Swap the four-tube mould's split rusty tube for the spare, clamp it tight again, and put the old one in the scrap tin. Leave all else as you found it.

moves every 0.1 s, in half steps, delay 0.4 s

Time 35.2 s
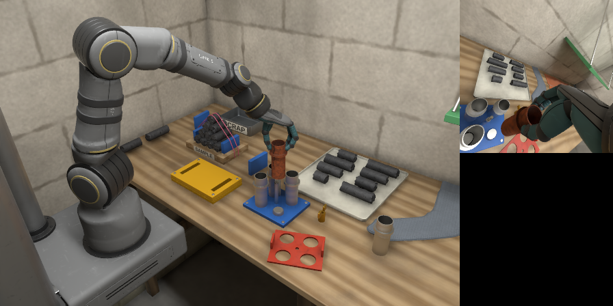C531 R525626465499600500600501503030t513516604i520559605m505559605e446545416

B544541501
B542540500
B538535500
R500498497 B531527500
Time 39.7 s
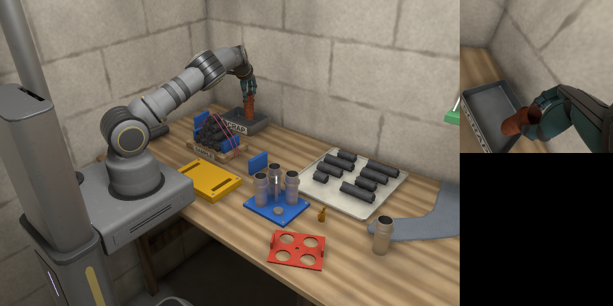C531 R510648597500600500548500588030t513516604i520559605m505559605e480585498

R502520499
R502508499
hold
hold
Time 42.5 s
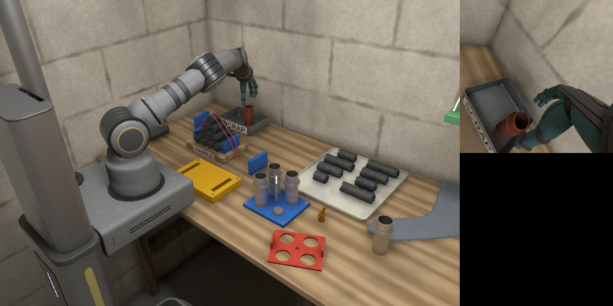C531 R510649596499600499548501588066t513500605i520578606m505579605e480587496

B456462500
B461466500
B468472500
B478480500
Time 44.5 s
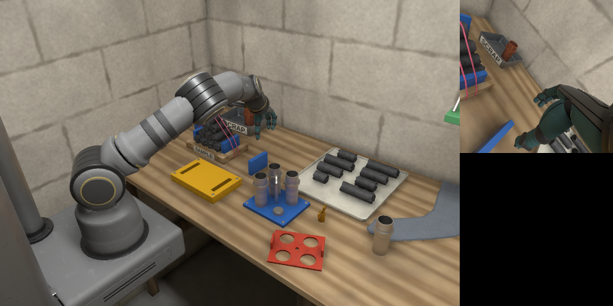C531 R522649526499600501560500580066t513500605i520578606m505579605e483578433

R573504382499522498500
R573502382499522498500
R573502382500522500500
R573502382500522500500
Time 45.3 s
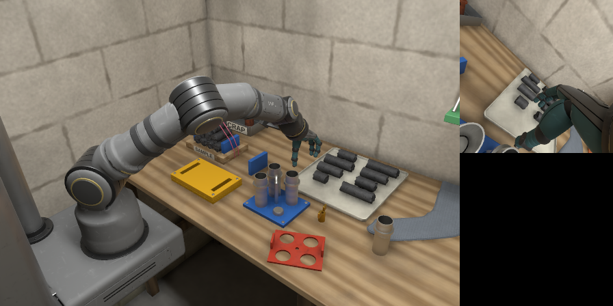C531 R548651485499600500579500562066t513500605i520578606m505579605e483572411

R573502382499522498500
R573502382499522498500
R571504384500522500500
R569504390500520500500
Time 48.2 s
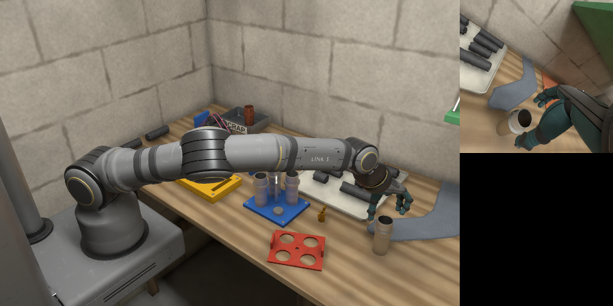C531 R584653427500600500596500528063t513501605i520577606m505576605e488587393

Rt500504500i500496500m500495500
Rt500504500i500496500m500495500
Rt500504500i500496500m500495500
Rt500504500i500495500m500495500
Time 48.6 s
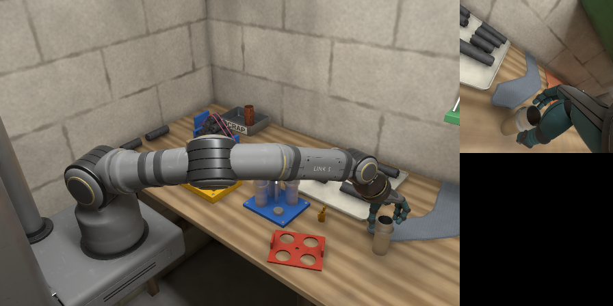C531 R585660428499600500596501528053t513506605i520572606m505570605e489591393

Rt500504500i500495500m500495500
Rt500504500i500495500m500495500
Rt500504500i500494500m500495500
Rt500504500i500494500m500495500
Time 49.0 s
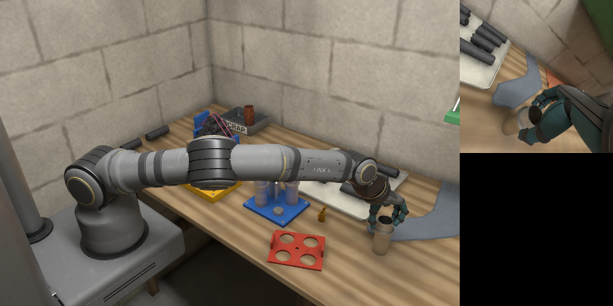C531 R584661428500600500596500528043t513510605i520568606m505565605e489592393

Rt500500499i500494500m500500499
Rt500501499i500498499m500498499
Rt500508499i500497499m500496499
Rt501516497i499495498m500493498
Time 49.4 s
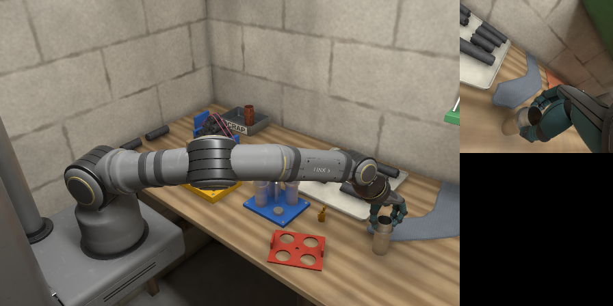C531 R584661428500600500596500528034t513514605i520561606m505560606e489591393

Rt501514498
R500494500
R500472500
R500444500
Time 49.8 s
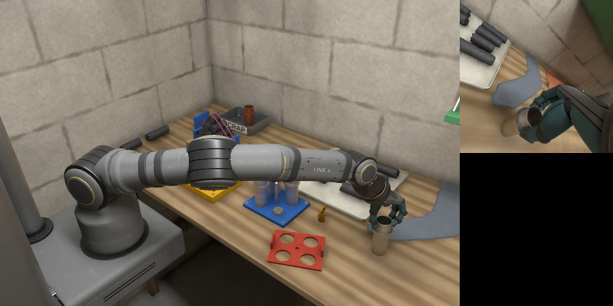C531 R584661428500600500596500528032t513513604i520558605m505559605e489592393

R498414501
R494400505t501513498i500494499m500493498
R469406522500504500500t501515498i500493499
R440424541500508500500t501517497m500492498e459420498
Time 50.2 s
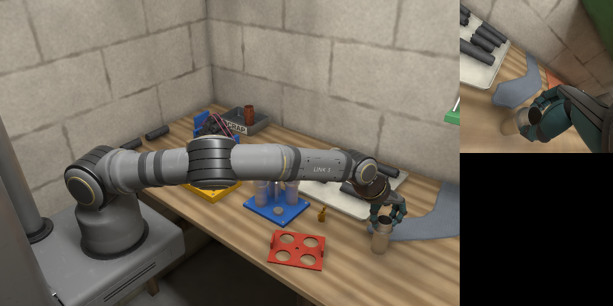C531 R585660428500600500596501528031t513515604i520558605m505558605e489591393

R412448557498512501500i499492498m500491497e446406504
R396466566498514501500e439404518
R388476569498514501500e434404530
R385480572501514502500e430412541
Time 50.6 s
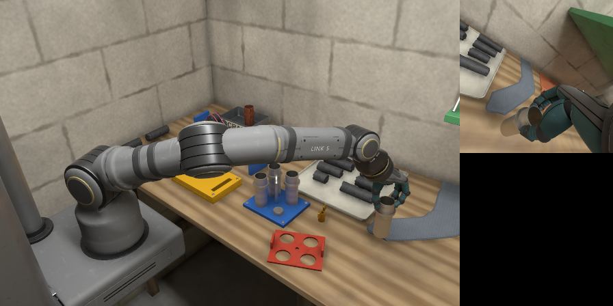C531 R583645429500600500596500528030t513515604i520558605m505558605e486583393

R384480570501514502500e428422548
R385480572501514502500e426432552
R385480572500514500500e426442552
R388480572500514500500
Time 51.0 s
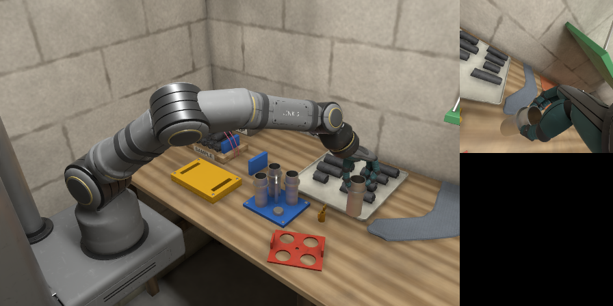C531 R567637439500600499598500520030t513516605i520558605m506558606e476566396

R394480567500514503500
R405482561500512503500
R423486548500510503500
R443490535500508500500
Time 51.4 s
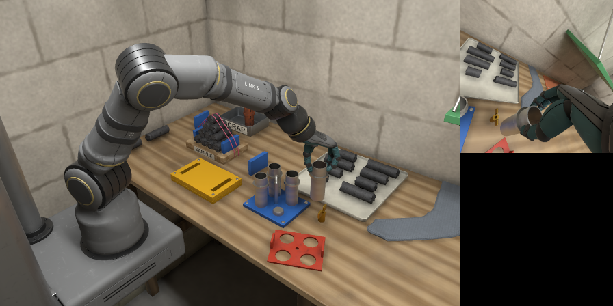C531 R546634452500600500599500512030t513516605i520558605m506558606e463553404

R466494521
R485496510
hold
hold
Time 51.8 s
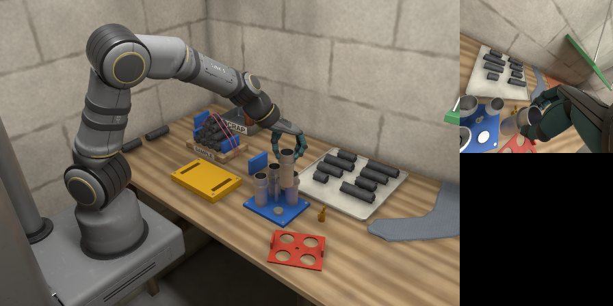C531 R529631462500600500600500504030t513516605i520558605m506558606e451547412

hold
hold
hold
hold
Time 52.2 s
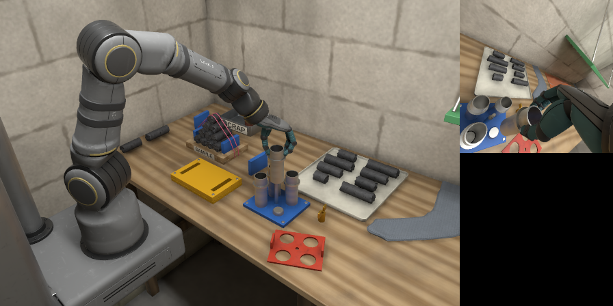C531 R525630465500600500600500502030t513516605i520558605m506558606e448546414

hold
R503500500
hold
hold
R502498499
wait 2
R503526500498500501500
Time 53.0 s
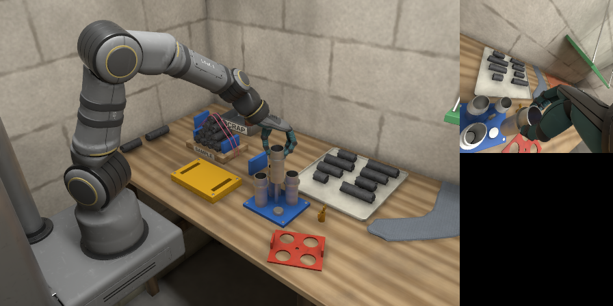C531 R525630465500600500600500502030t513516605i520558605m506558606e449546414

R503554500
R503584500498500501500
R504594499498500501500t502517496e568530502
R503594500e569534504
R503584500498500501500
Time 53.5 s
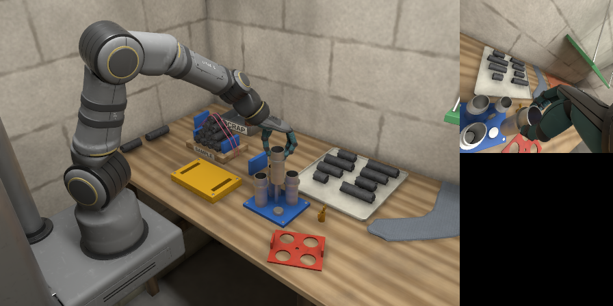C531 R525632465500600499600500502030t513516605i520558605m506558606e449546414

R501564502
R500546500
R500532500
R502526499
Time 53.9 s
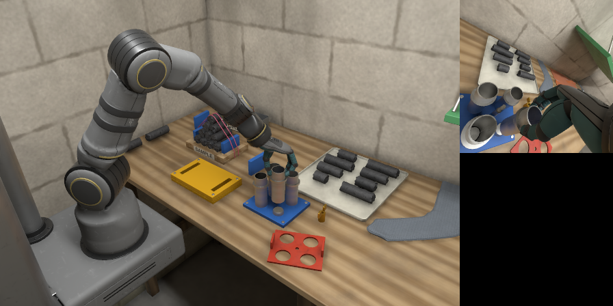C531 R526648465499600498600501502030t514516605i520558605m506558606e460551414

R500516500
R500508500
hold
hold
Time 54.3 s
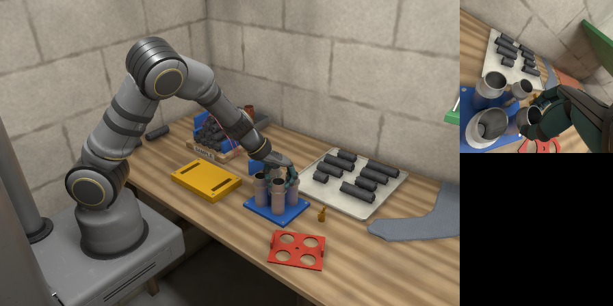C531 R526656465499600498600502502030t514516605i520558605m506558606e467555415

Rt501513498i499494499m499493498
R502500499500498500500t500504499i500498499m500498499
Rt500499500i500501500m500501500
Rt500499500i500501500
Rt500499500i500502500m500502500
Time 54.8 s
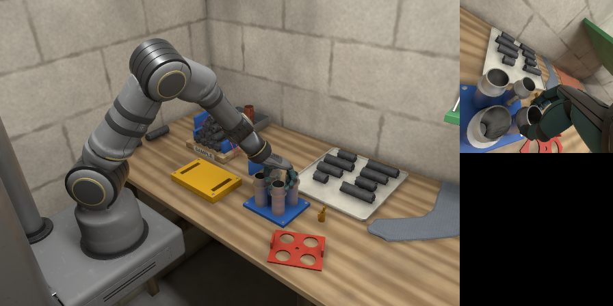C531 R526658465499600498600501502030t514516605i520558605m506558605e468556416

Rt500498500i500503500m500503500
R501498502t500495500i500507500m500508500
R501494502t499494500i500508500m500508500
R502472499t499497500
R505454493500502503500t499500500
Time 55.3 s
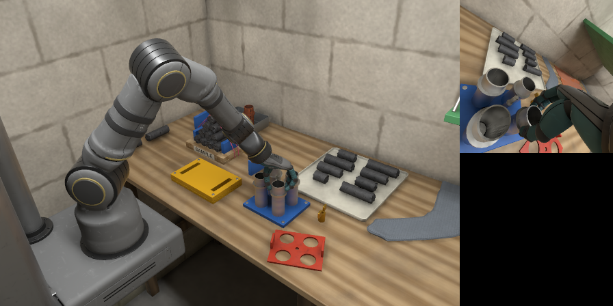C531 R526658465499600498600501503034t514513605i521560605m506560606e468556416

R521460466502508509500
R543484437504514517500
R562518410507520526500e533526446
R569542396508524530500e553546436
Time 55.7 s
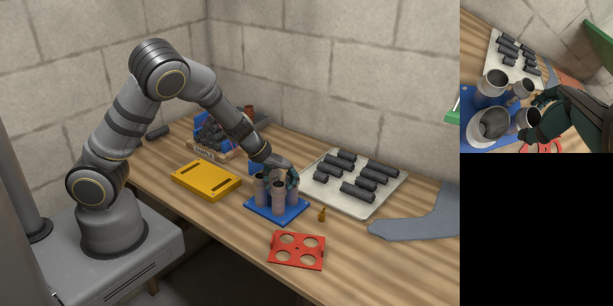C531 R526657465499600498600501503046t513509605i521567605m506568606e467555416

R571556392508524530500e563560433
R569560393505524530500e562570437
R563558398503522529500e557576443
R558554408502520527500e549576453
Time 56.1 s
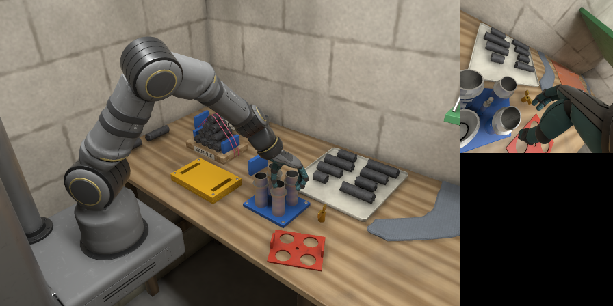C531 R531653456490599500599510496046t513510605i521568605m506569606e466555410

R547544426503516521500
R536532443500512516500
R520518467499508508500
R510508487
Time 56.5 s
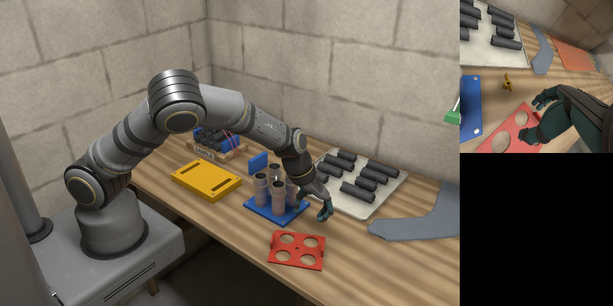C531 R543663438472596507594529483046t513510605i521568605m506569606e477567399

hold
R501500502500500500500
hold
hold
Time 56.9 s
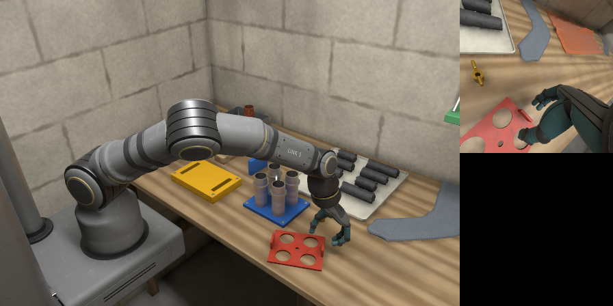C531 R549669427462592510589539475046t513510605i521568605m506569606e483576394

hold
R498520501t500506500i499495500m500495500
R498542501
R497554503i500495500m500494500
R500552503t500504500i500495500m500494500
R498534501t500504500i500495500m500494500
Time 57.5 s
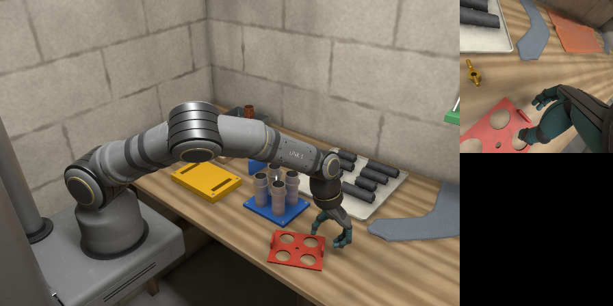C531 R550669426462592510588540475046t513510605i521568605m506569606e483577394

Rt500504500i500495500m500494500
R500504500t500504500i500495500m500494500
Rt500505500i500495500m500494500
Rt500505500i500495500m500494500
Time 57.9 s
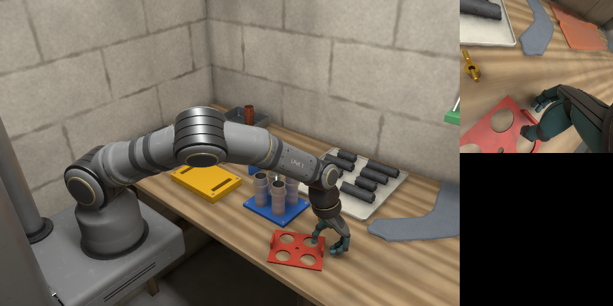C531 R549677426462592510588540475035t513515605i520563605m506562606e485580395

Rt499505500i500495500m500494500
Rt499505500i500495500m500494500
Rt500505500i500495500m500494500
Rt500505500i500495500m500494500
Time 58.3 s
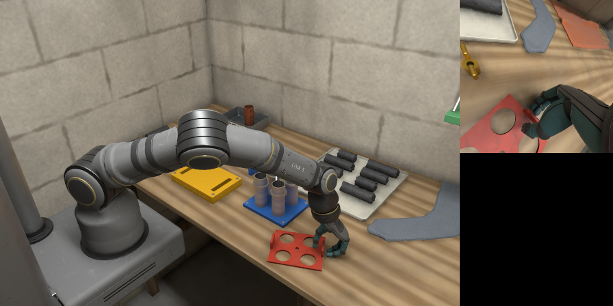C531 R549679427462592510588540475023t513520605i520557605m506555606e486581396

Rt500506500i500495500m500499499
Rt500506500i500494500
Rt500501500i500494500
Rt500504499i499498499m500496499
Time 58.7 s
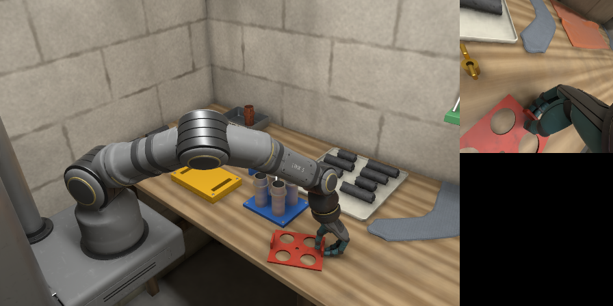C531 R549679427462592510588540475011t513526605i520551605m506548606e486581396

Rt501511496i498495497m499494498
Rt502518493i498494496m499492497
Rt502519493i498493497m499492497
Rm499492496
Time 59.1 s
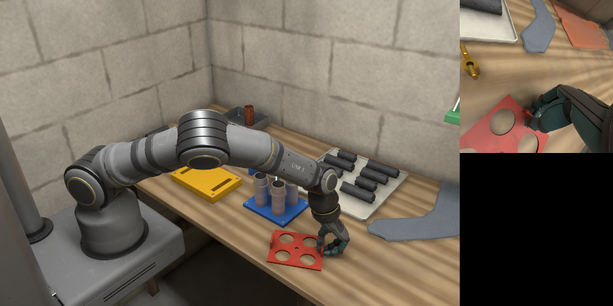C531 R549679427462592510588540475006t513529605i521547606m506548605e486581396

R500496500t502517493
R500482500i499493497
R500462500e488484489
R498440504500500500500
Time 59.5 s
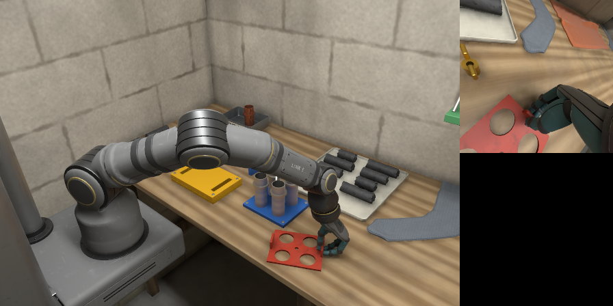C531 R549679427462592510588539475003t513530605i519546605m505546605e486581396

R498426507
R498406513500504500500
R496392520500506500500
R491382523499508498500e465448509
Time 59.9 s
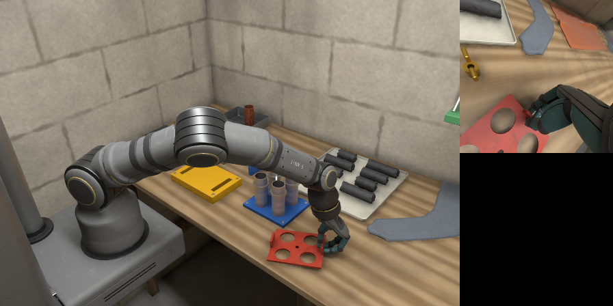C531 R549676426462592510589539475004t513530604i520546605m504546605e485580395

R489382528499508498500
R486386536499512498500t500517494
R482394550497516497500
R473422573496524495500
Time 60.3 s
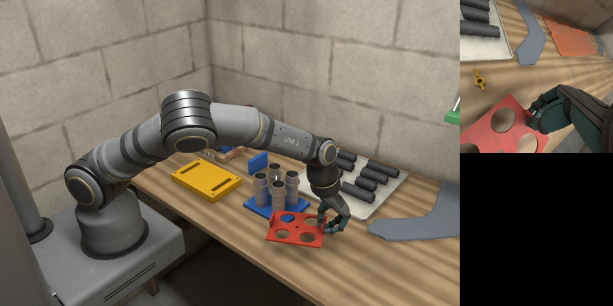C531 R549660429464593511588538473004t513530604i520546605m504546605e481572396

R465452591495532494500
R459480606495538494500e498488559
R457496610496540493500e505498561
R459504606496538493500e511506559
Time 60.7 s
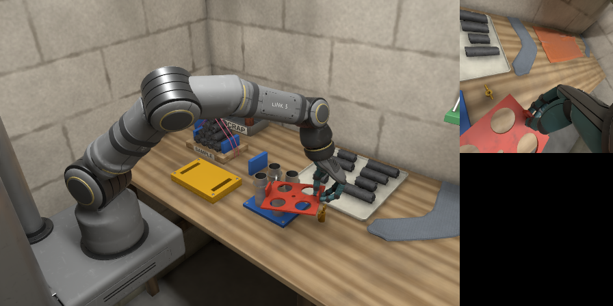C531 R546641436468594512587535465004t512529605i520546605m504546605e474563399

R464510597498534494500
R473520570500526497500
R482530544502516499500
R493524519
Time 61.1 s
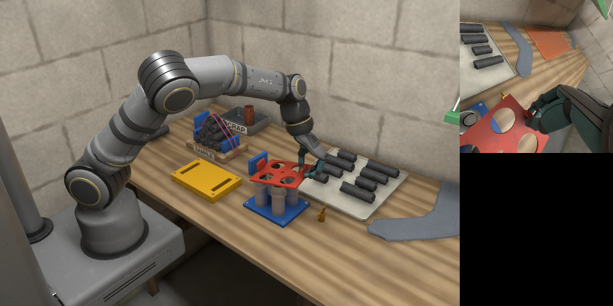C531 R540638454475596515579529445004t512529605i520546605m504546605e472559409

hold
hold
hold
hold
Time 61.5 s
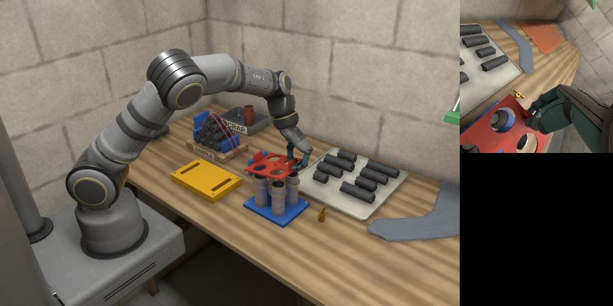C531 R535642466481597517571526434004t512529605i520546605m504546605e474562418

hold
hold
R500504497
R503510497500498500500m500491496
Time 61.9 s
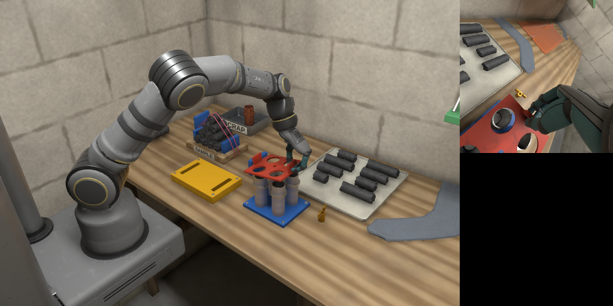C531 R535643466481597517571526434004t512529605i520546605m504546605e475562419

R502516499495498497500
R502516499492498494500
R503512497
R506508492
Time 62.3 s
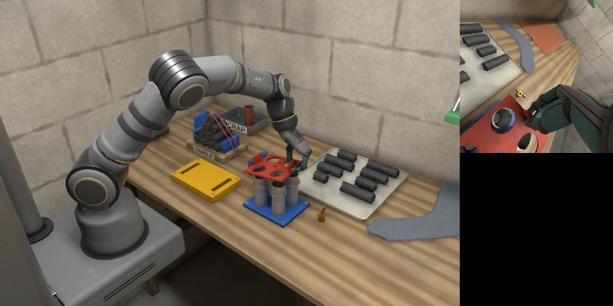C531 R535643466481597517571526434004t512530605i520546605m504546605e475562419

R508506491503500503500
R508508491509500508500
R506512495515500514500
R506516495518500518500
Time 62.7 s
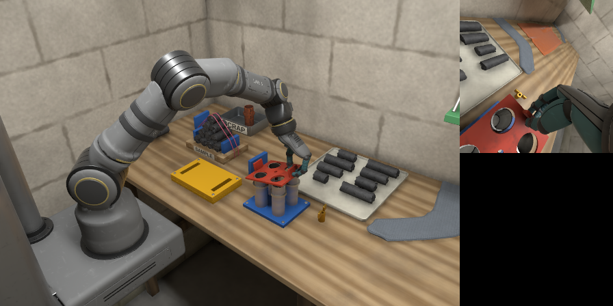C531 R536646466484598513572521434004t512529605i520546605m505546605e475563420

R505518496520500520500
R505518496518500518500
R503518497516500515500
R503516497512500514500m500490495
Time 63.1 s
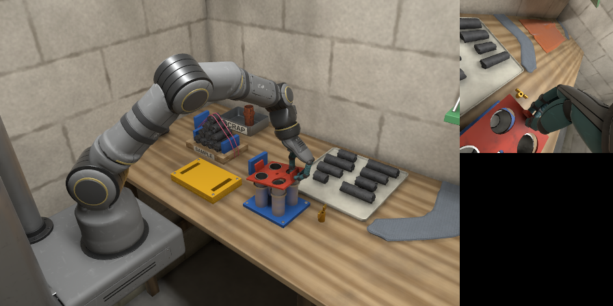C531 R537649465479596518571527435004t512530605i520546605m505546605e477564419

R500516497508500509500
R500518497505500506500e512516490
R502518499505500503500e511516491
R502518499504500505500e510516494
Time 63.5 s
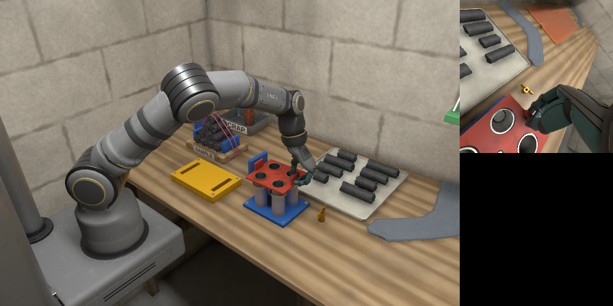C531 R537652464470591527567541438004t512530605i520546605m505546605e480567415

R502510499504500505500e507510496
Re503504497
hold
hold
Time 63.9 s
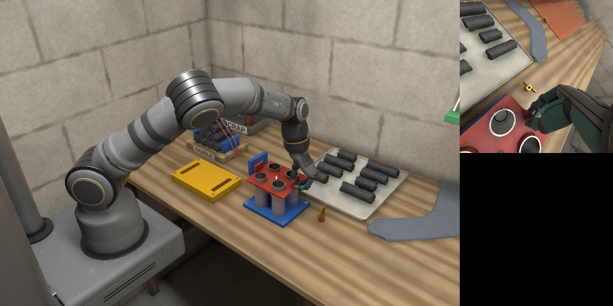C531 R537656464467589530566545440004t512530605i520545605m505546606e482570414

hold
hold
R500500500502500499500t500509497i499497499m500495497
R500500500502498499500t500499500i500499500m500499500
R500498500i500501500m500501500
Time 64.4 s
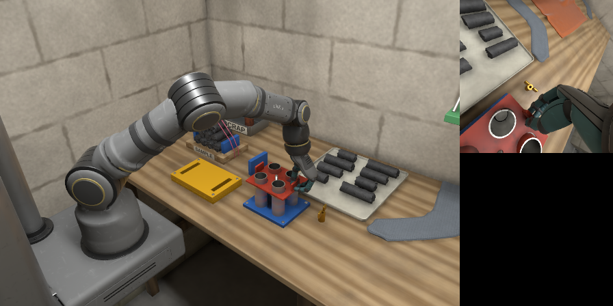C531 R537657464465589530565546440004t512530605i520546605m505546605e483571414

Rt500499500i500502500m500502500
Rt500499500i500502500m500503500
R502494499500500500500t500498500i500503500m500503500
R509480498495500494500t500492499i500509500m500509500
R520464493490498488500t500486499i500514500m500514500
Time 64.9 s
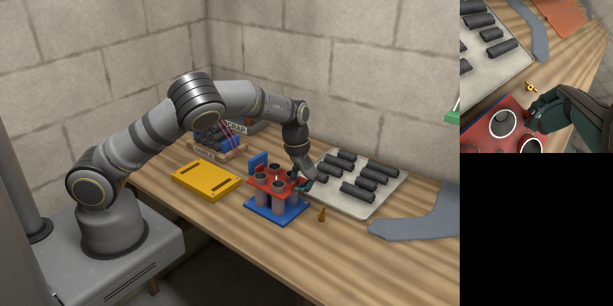C531 R537657464466589530566546441007t513527605i520547605m506547606e482571413

R535460489480496477500t500484499i500518500m500518500
R545468485475494471500t500488500i500514500m500514500
R551496483471494467500i500509500e499502530
R554524483470494465500
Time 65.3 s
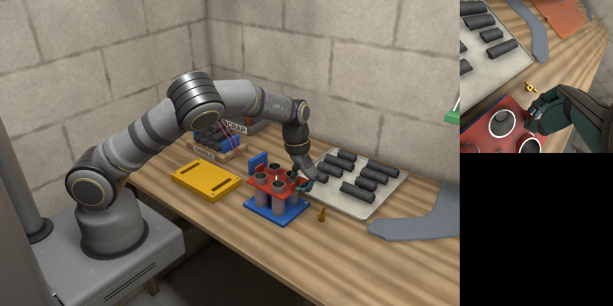C531 R538656464467589530567545440013t513525605i520550605m506551605e482570414

R548560485474494470500
R541580489478494474500
R528582492484496482500
R519566494490498485500
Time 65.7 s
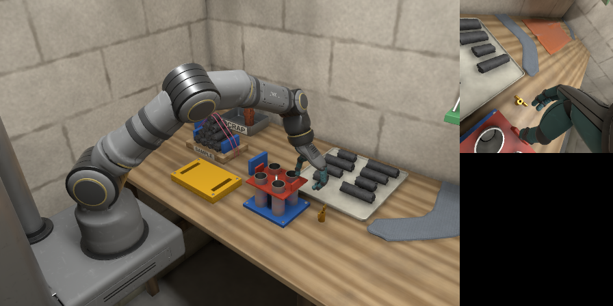C531 R545651461480597517574526438046t512510604i520568605m506568605e480568418

R510538497495498491500
hold
R502504499
hold
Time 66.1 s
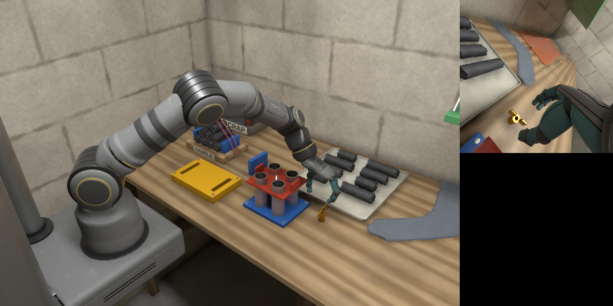C531 R553663458496600503578505438048t512509604i520570605m506569605e484575424

hold
hold
hold
R500520500500494500500t500506500i500495500m500495500
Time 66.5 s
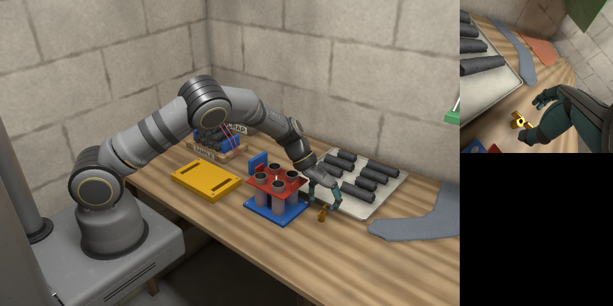C531 R554668458500600500579501439048t512509604i520570605m506569605e485577426

R500540500497490500500e511520498
R500552500497486500500t500506500i500495500m500495500
R500548500500486500500t500505500i500495500m500495500
R500534500500490500500t500504500i500495500m500495500
Rt500504500i500494500m500495500
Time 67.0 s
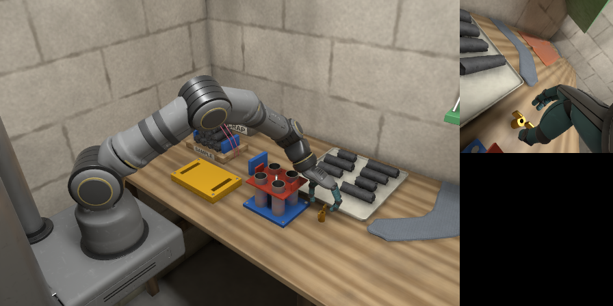C531 R554669458500600500580501440044t513511605i520568605m506567605e485578426

Rt500504500i500494500m500494500
Rt500504500i500494500m500495500
Rt500504500i500494500m500494500
Rt500504500i500494500m500494500
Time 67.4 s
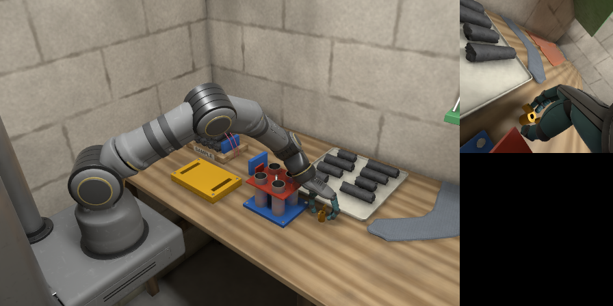C531 R554677458500600499584500446032t513517605i520561605m506561605e487581426

Rt500505500i500494500m500494500
Rt500505500i500494500m500494500
Rt500505500i500494500m500494500
Rt500500499i500499500m500496500
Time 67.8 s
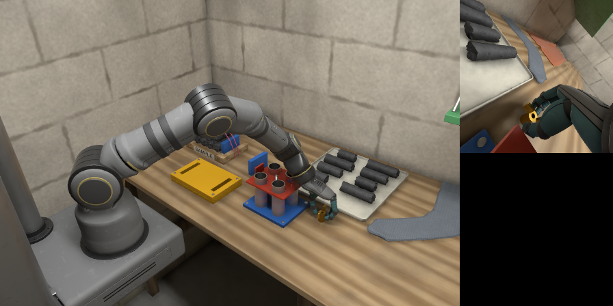C531 R554677458500600499584500446021t513521605i520554606m506555606e487582427

Rt500506498i499497498m499498498
Rt501512496i499495497m499497497
Ri499495498
R500494500
